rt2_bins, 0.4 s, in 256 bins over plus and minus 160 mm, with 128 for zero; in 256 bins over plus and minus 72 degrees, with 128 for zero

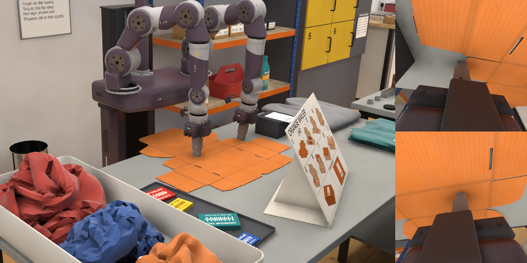R 301 -48 15, 0 0 -100, 1 -100 0, 0. L 302 204 14, -16 0 -99, 0 -100 0, 0. Base. Camera 1484 -1306 731, -64 68 -34, 72 69 3

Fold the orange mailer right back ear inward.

0 128 128 128 128 128 128 255 128 126 142 120 128 128 241 128 128 128
